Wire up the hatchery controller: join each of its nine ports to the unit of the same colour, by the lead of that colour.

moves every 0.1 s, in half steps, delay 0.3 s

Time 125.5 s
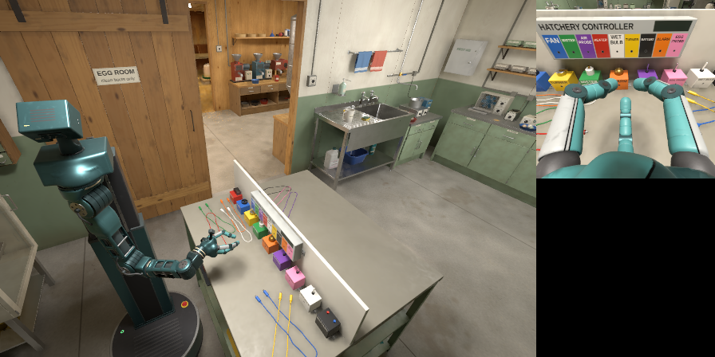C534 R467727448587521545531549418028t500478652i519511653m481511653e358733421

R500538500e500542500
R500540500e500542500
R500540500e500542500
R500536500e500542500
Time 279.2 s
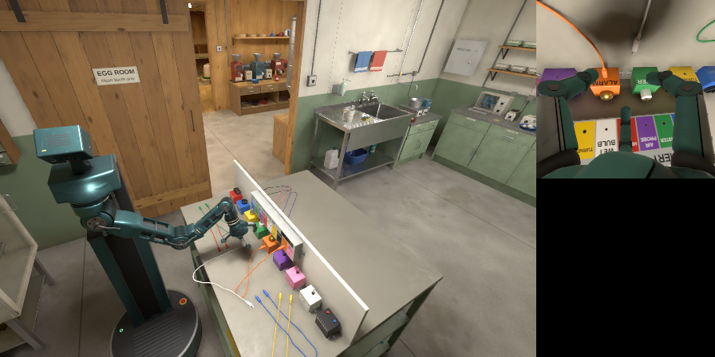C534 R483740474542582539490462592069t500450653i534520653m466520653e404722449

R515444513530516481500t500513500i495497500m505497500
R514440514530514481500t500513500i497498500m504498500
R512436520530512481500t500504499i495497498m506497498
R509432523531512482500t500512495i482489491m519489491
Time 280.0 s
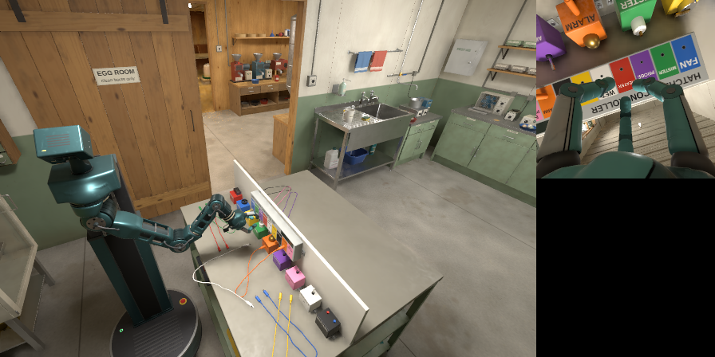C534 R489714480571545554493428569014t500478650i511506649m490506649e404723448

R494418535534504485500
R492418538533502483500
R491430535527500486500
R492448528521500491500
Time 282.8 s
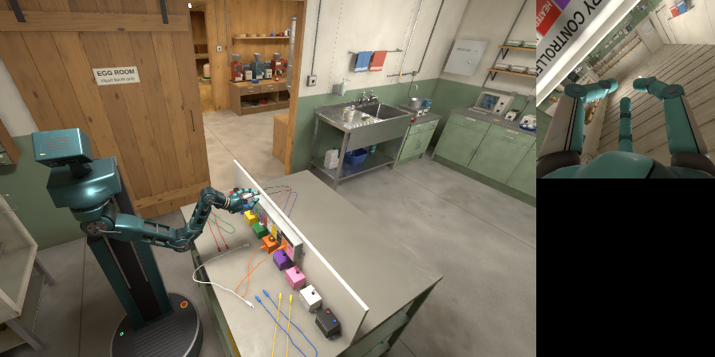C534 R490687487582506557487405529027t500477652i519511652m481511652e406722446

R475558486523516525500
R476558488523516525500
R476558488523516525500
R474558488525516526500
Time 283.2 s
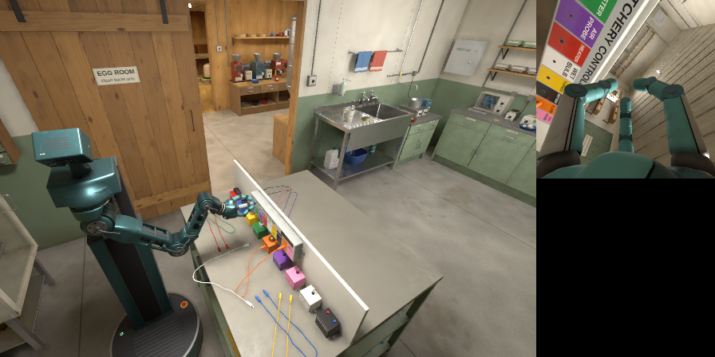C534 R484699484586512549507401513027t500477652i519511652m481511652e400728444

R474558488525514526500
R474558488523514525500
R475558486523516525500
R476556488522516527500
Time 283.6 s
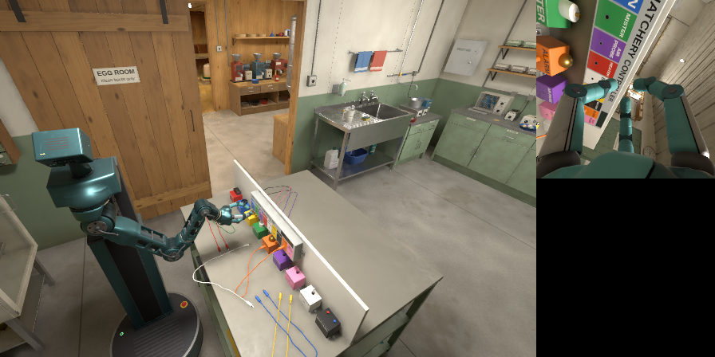C534 R479712481589521541526404494027t500477652i519511652m481511652e394734442

R475558489522514527500
R475558489523514525500
R475558486523516525500
R476556485523516525500
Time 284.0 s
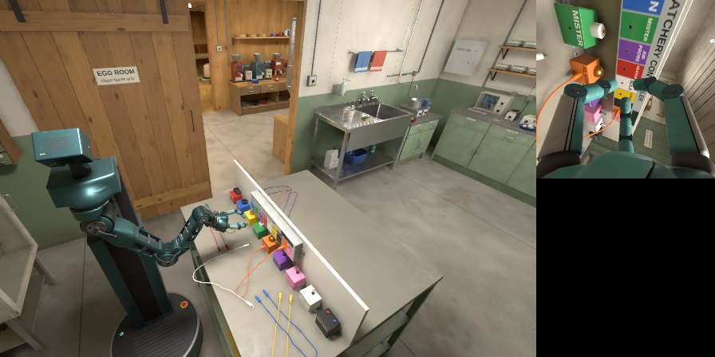C534 R474724479588532535542413475027t500477652i519511652m481511652e388739438

R475558486523516525500
R476558488523516525500
R476558488523516525500
R475558486523514525500
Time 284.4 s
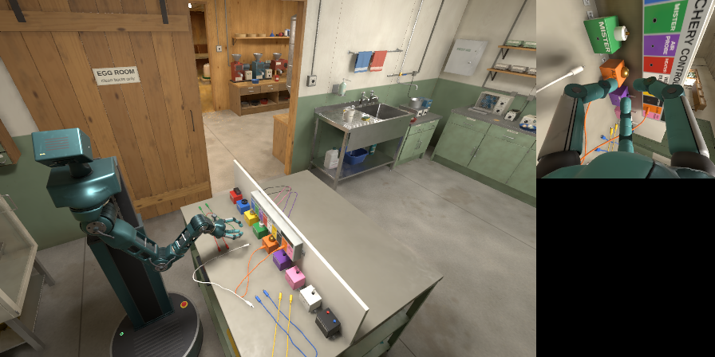C534 R469735476586541532551426457027t500477652i519511652m481511652e383742435

R476556488523514525500
R479550487520514523500
R484540491517510517500
R487528494511508512500
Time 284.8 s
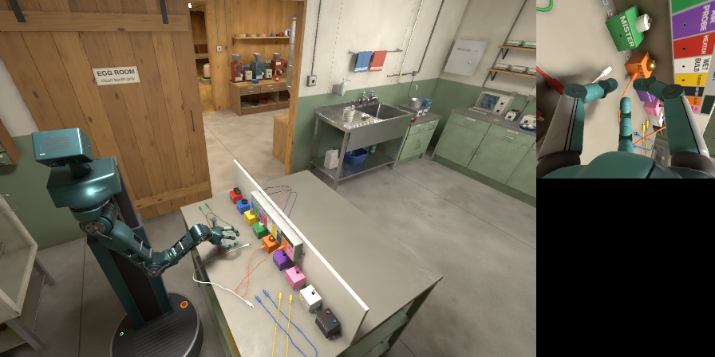C534 R463750473580553530558447438027t500477652i519511652m481511652e374746431

R493514496506504505500
hold
R500500500500500500500
hold
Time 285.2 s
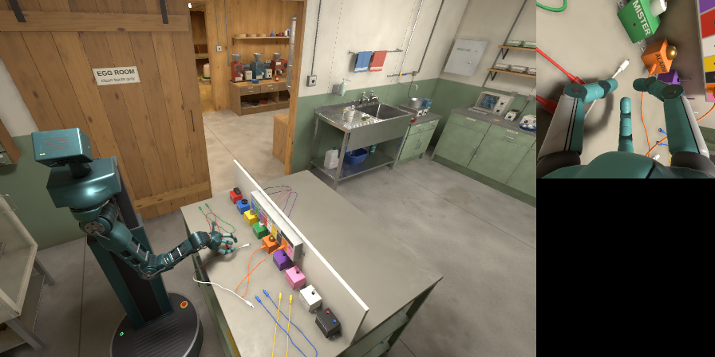C534 R460756471576557530559459430027t500477652i519511652m481511652e370748429

hold
R513502506
R525506514
R540510521
R550516527
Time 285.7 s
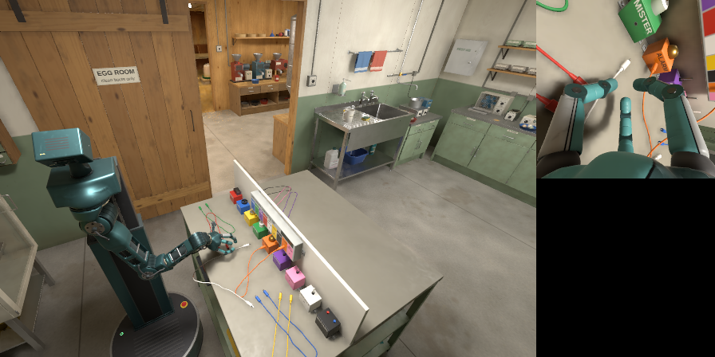C534 R461756472576557530559459430027t500477652i519511652m481511652e371748429

R556518530
R550518527
R538518520
R524520512
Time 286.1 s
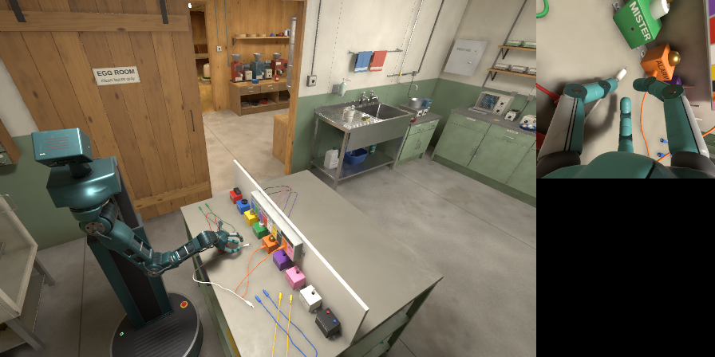C534 R470759476576557530559459430027t500477652i519511652m481511652e376746431

R513518506
R506514502
R503512500
R500512500t500502500i498499500m502499500
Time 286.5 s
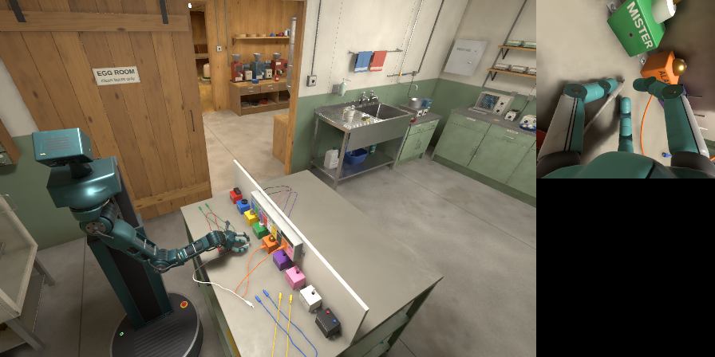C534 R477764480576557530559459430027t500477652i519511652m481511652e383742434

R500510500t500508500i493496500m507496500
R498510499t500505500i497498500m503498500
Rt500503499i495497498m505497498
R500508500t500502499i495497498m505497498
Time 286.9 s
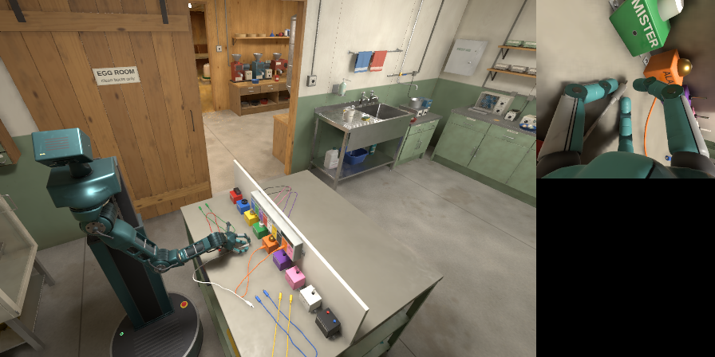C534 R478766481576557530559459430022t500481652i517510652m483510652e383743434

hold
Rm503498499
R501504498
R501502498
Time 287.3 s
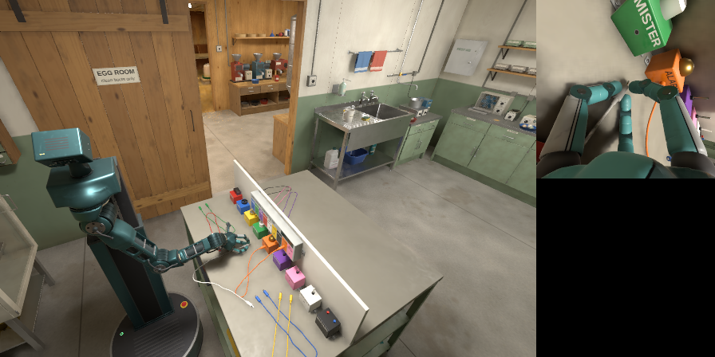C534 R478766481576557531558459430011t500485651i511506651m487507651e382743434

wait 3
R501498498t500502500
R500496500i499499499m504498498
R500494500i499500500m503498499
R500490500
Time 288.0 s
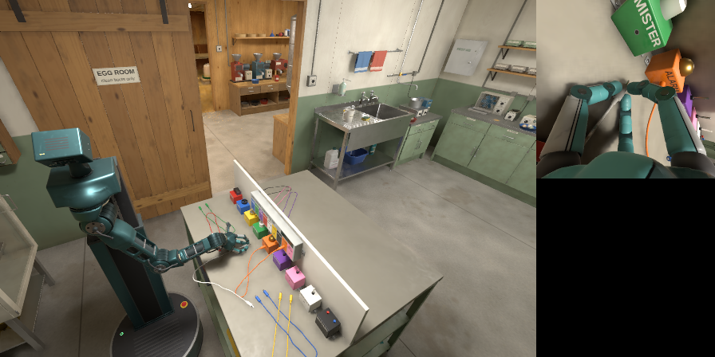C534 R478766481576557531559459430011t500485651i510506650m487507651e382743434

R500486500i500500501
R500484500t500503499
R500482500
R500478500
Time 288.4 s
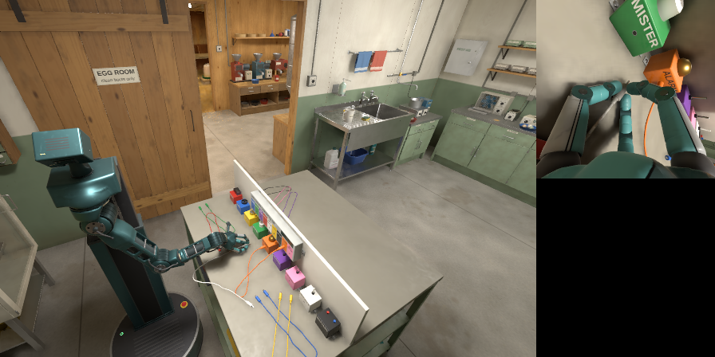C534 R478764481576557530559459430010t500485652i509505650m488507652e383742434

R501466498
R504452498
R515446495500496500500
R528448489500492500500
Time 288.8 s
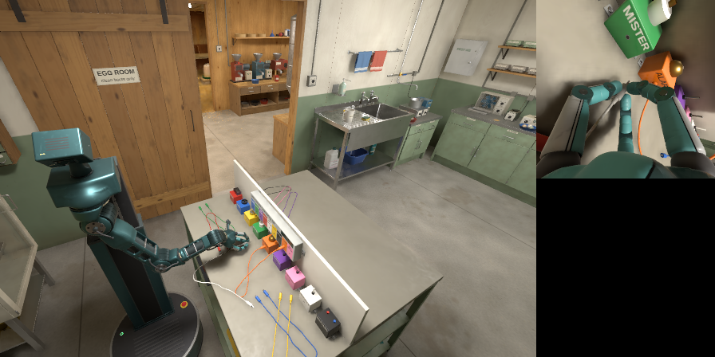C534 R478761481576557530559459430010t500485652i509505651m487507652e384742434

R548458481500488500500
R562470477500486500500
R555482479500486500500
R539490486500490500500
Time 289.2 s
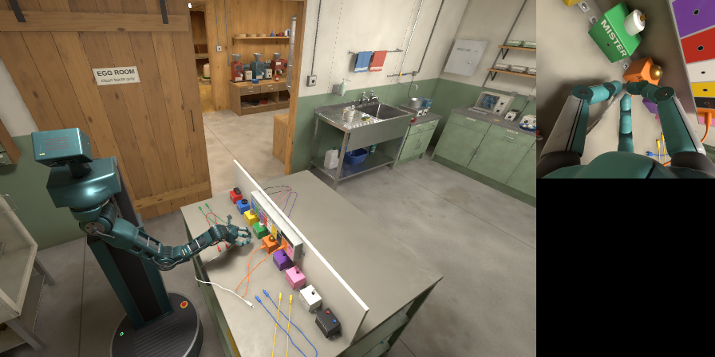C534 R483749478575557534562459433010t500485652i509505651m487507652e393736434

R519494493
R504496498500498500500
hold
hold
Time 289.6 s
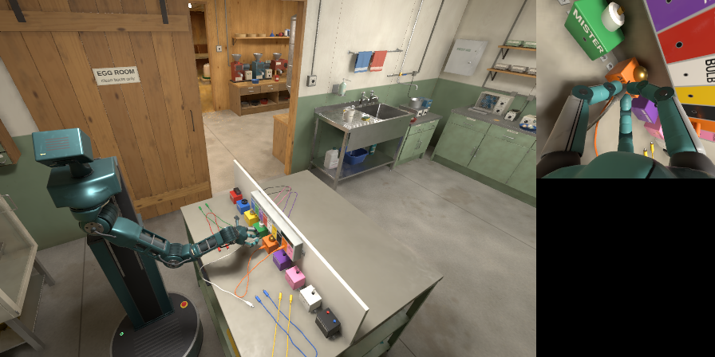C534 R492746475572557540567459438010t500485652i509505651m487507652e402730432

hold
R507502504
R513504509
R524506515
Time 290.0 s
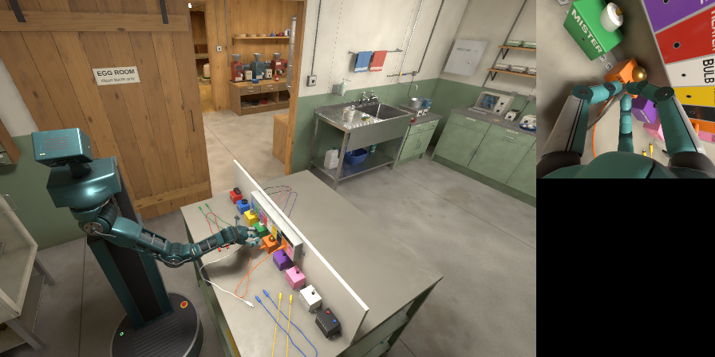C534 R492746475572557540567459438010t500485652i509505651m487507652e402730432

R530508517
R530510515m502497499
R524510512m502497499
R515508507m502497499
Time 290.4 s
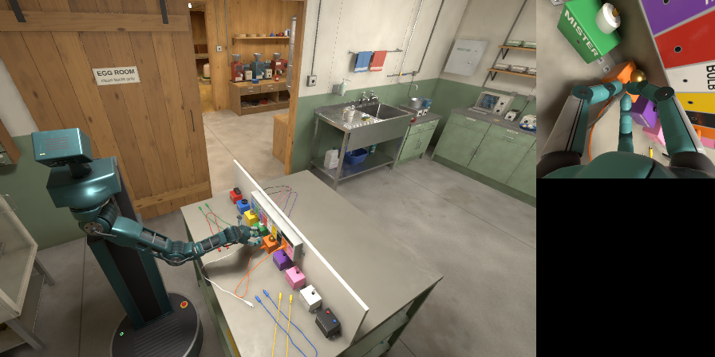C534 R497747478572557540567459438010t500485652i509505651m487507652e405726433

R507506504m503497499
R502508501m503497499
R500508500m503497499
R500510500m502497499
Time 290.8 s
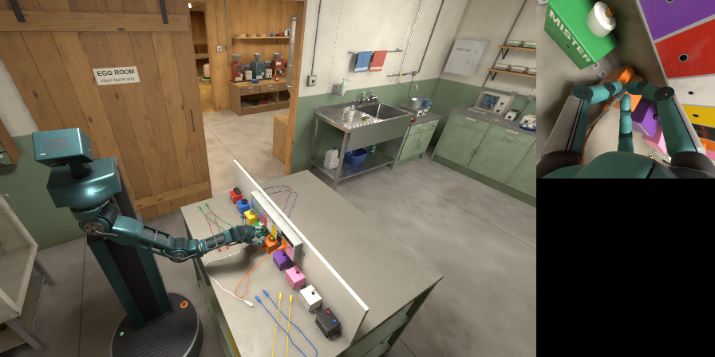C534 R500749480572557540567459438010t500485652i509505651m487507652e408724434

R500508500m502497498
R498506499m503497498
Rm503497498
Rm503497498
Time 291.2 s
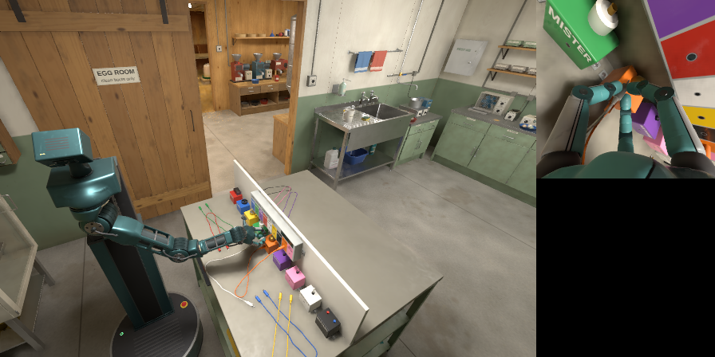C534 R501751480572557540567459438010t500486652i509505651m487507652e407724435

Rm502497499
R497508497t500501500m501499500
R494512495t500499500m499500500
R492514494t500498500i501501500m499501500
R491518495t500497500i502501500m498501500
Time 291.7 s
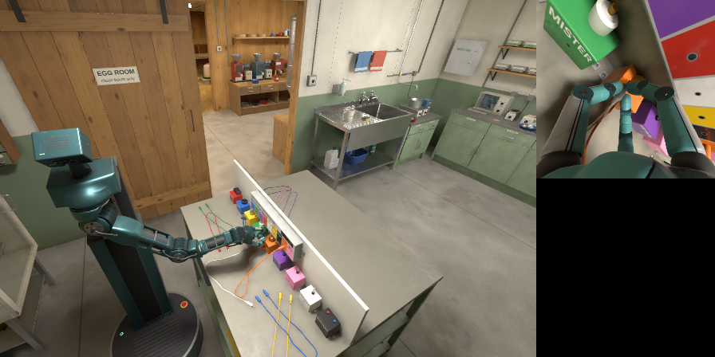C534 R500751480572557540567459438010t500486652i509505651m487507652e407724434

R495514496i502501500
R497510497
hold
Rt500501500i497498498
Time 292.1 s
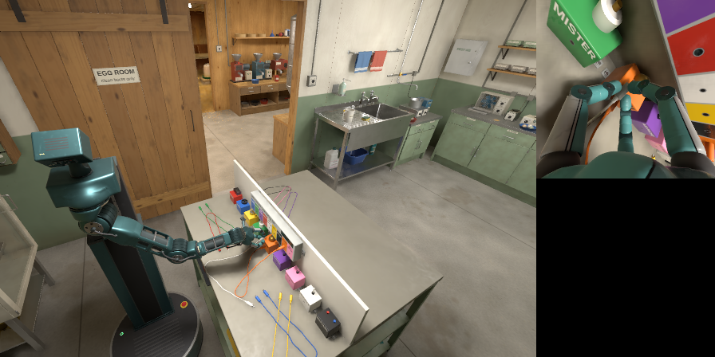C534 R499752479572557540567459438015t500483652i513507652m486508652e406726434

Ri496497498
Ri495497498
Ri495497498
Ri494497497
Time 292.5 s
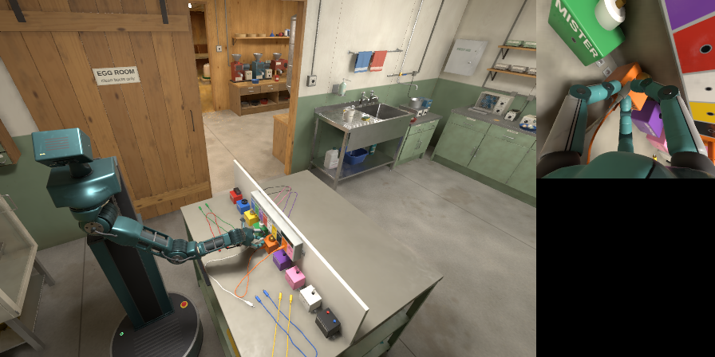C534 R499753479572557540567459438017t500484652i515508652m485508652e406726434

Rt500501501i499499500m502499500
R498502499t500504500i501500500m504498500
Rt500504500
R498500499t500501500m504498500
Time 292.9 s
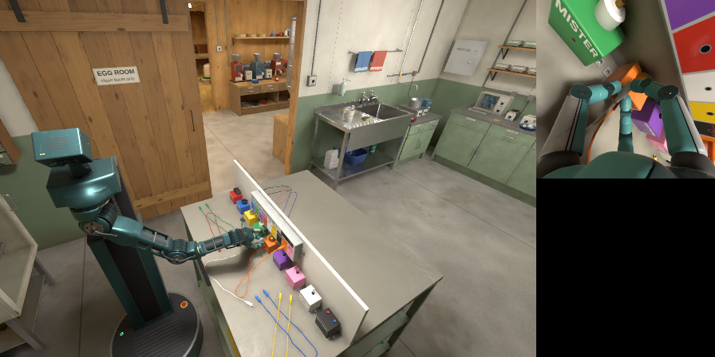C534 R499753479572557540567459438016t500484652i514508652m485508652e406726434

Rt500503499i495497498m504498498
R500498500t500509495i487492493m512493493
R498496499t500512494i485491492m514492491
R494492498
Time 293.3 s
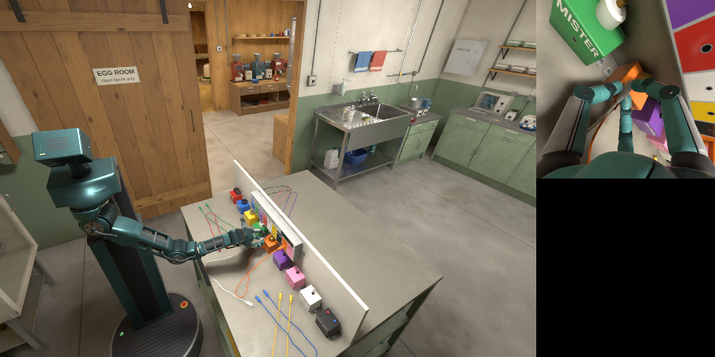C534 R499753479572557540567459438015t500485653i516509652m488507653e405726434

R491490495
R482488490m512493493
R473488485
R462492480
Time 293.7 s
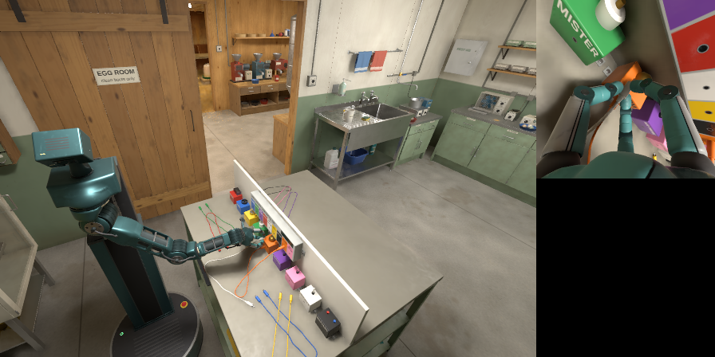C534 R498752479572557540567459438011t500487652i514508652m489506652e405727434

R460496479
R473498485
hold
hold
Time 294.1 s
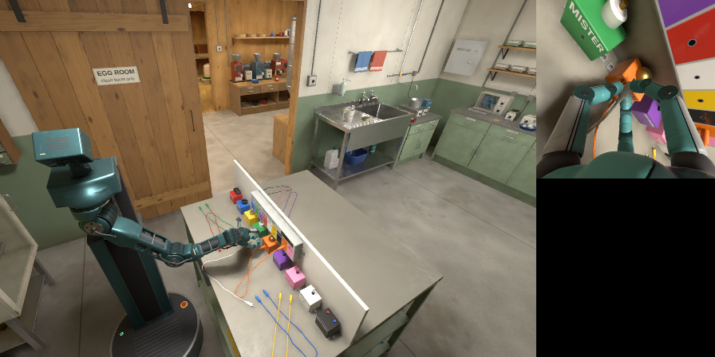C534 R493750476572557540567459438011t500487652i514508652m489506652e401730432

R502500501
hold
hold
hold
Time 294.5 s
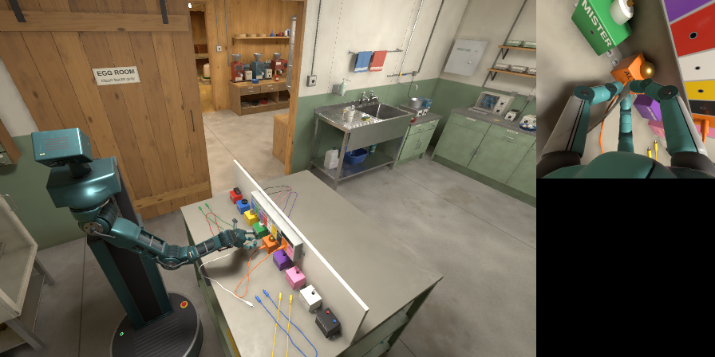C534 R490750474572557540567459438011t500487652i514508652m489506651e399733431

R500500500
hold
hold
R488486492t500513493i484489490m515492491
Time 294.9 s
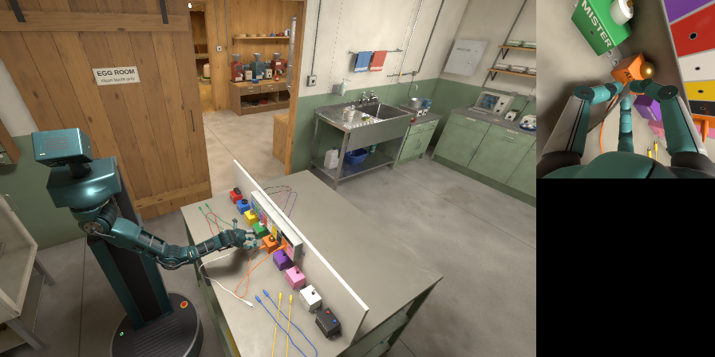C534 R489750474572557540567459438011t500487652i514508652m489506651e399733431

R478468486t500520488i475484482m523487483
R476450482502500494500t500522486i472483479m526485480
R486436483506500490500i472483479
R505424485511500481500i472483479
R525416490514500475500i472483478
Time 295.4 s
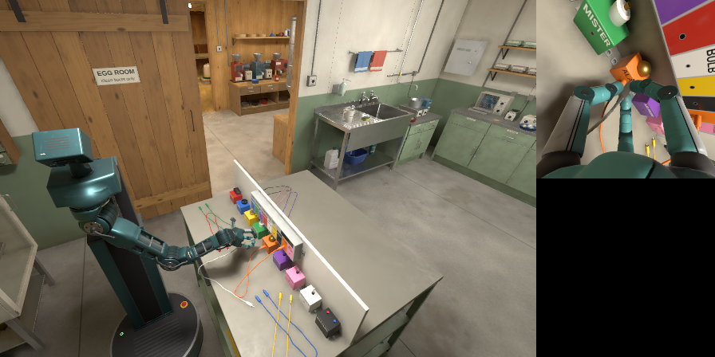C534 R486744472573556540566458438009t500488651i513508652m490506651e397734430

R533430492514500475500i472483478
R535452496512500476500i472483478
R530488502509500484500i472483478
R523518507504500493500i472482478
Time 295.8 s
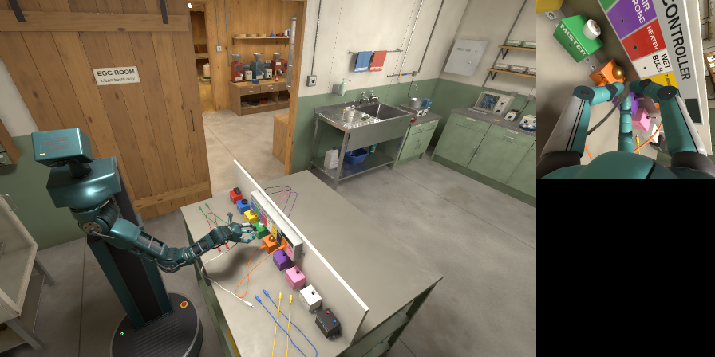C534 R490727469580540544560454434009t500488651i513508652m490506651e399732427

R516528509i472482478
R512526508501500498500i472482478m525486482
R507516504i472482478
Ri472482478
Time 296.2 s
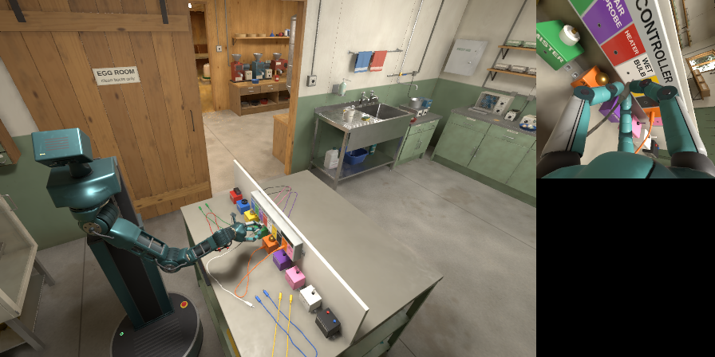C534 R495728470583532546556453432009t500488651i513508652m490506651e399732427

Ri472482478
Ri472482478
Ri472482478
Ri472482477
Ri472482477m525486482
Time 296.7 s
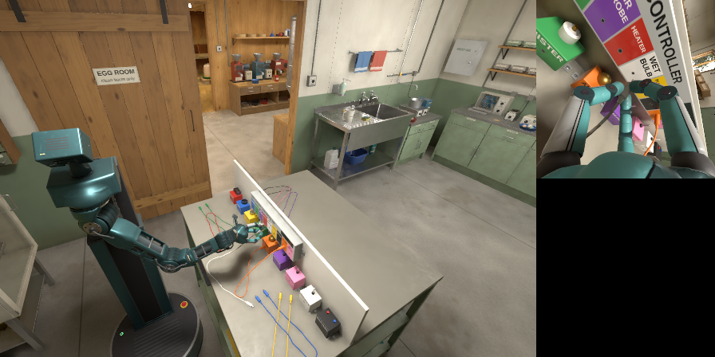C534 R496730471583532546556453432009t500488651i513508652m490506651e399732427

Ri472482477m525486482
Ri472482477m525486482
R503500503497500503500t501521487i472482477m525486482
R507498504495500509500t501521487i472482477m525486482
R513498506491502516500t501521487i472482477m525486482
R516498509489502519500t501521487i472482477m525486482
R518498510490502518500t501521487i472482477m525486482
R516500509493500515500t501521487i472482477m525486482
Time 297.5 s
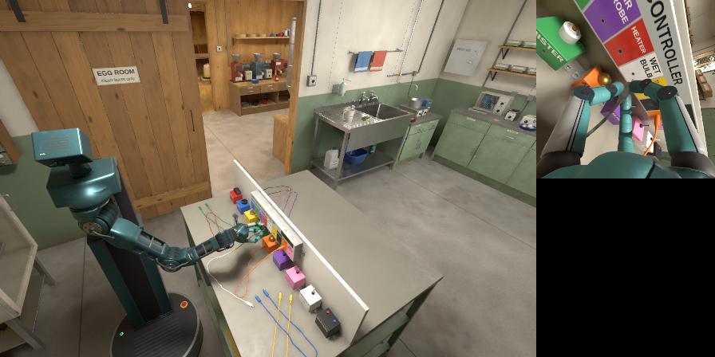C534 R497730471582536545558453433009t500488651i513508652m490506651e403729428

R515500507i472481477
R512500505497500503500i472481477m525486483
R509500505i472481477m525486483
R509498505i472481477m525486483
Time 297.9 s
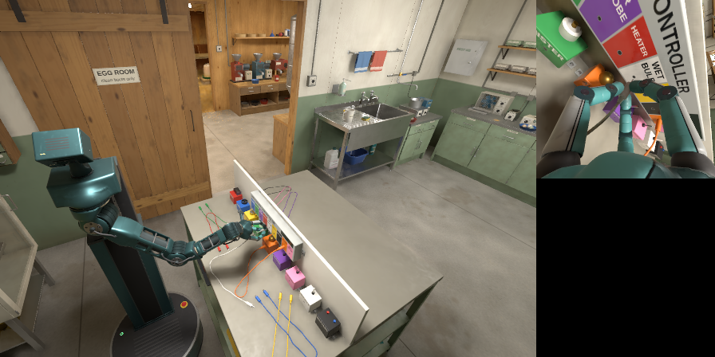C534 R501730473577549542563456436009t500488651i513508652m490506651e409723431

R509498505t501521487i472481476m525486482
R507500504t501523486i471480474m526485480
Rt501525483i468479470m530483476
Rt501528481i465477466m533482472
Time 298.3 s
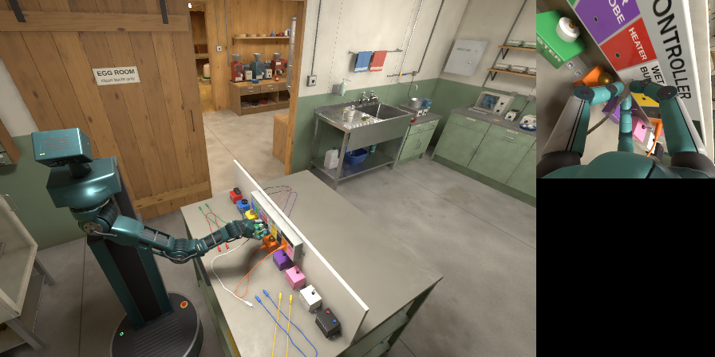C534 R503730474576550541563456436009t500488651i513507652m490506651e410721431

Rt501529479i463477463m534481470
Rt501529480i463477463
Rt501529480i464477464
R504500501504502495500t501529480i464477463m534481471
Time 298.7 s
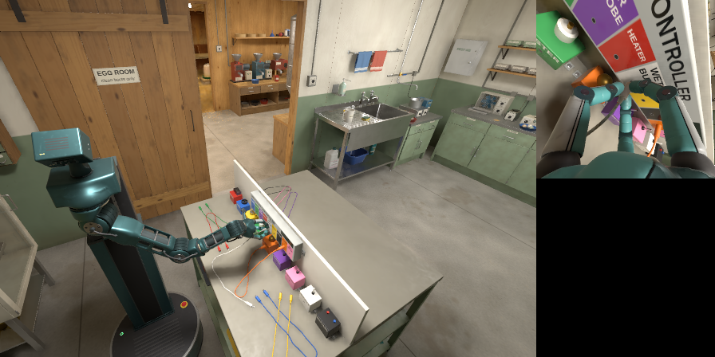C534 R503730474577549541563456436008t500488651i513507652m490506650e410721432

R506502502505502491500t501529480i464477463m534481471
R507500504505500491500t501529480i464477463m534481471
R509500505504500493500t501529480i464477463m534481471
R515500507504500493500t501529480i464477463m534481471
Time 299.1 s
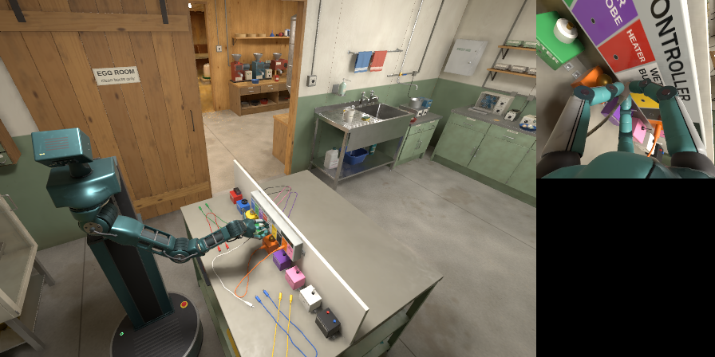C534 R503730475578547542562456435008t500489651i513507652m490506650e409722431

R518500510504500493500t501529480i464477463m534481471
R522500511505500491500t501529480i464477463m534481471
R524500512505502491500t501529480i464477464m533481471
R522500511504502493500t501528480i465477464
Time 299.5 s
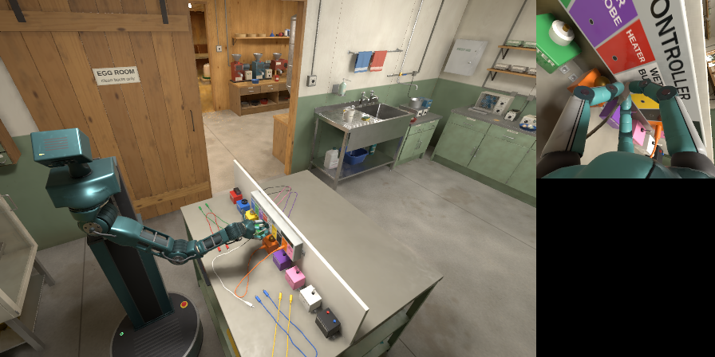C534 R504731475580543543560455434008t500489651i512507651m490506650e408723431

R522500511502500494500t500529479i465480468m535480467
R522500511
hold
hold
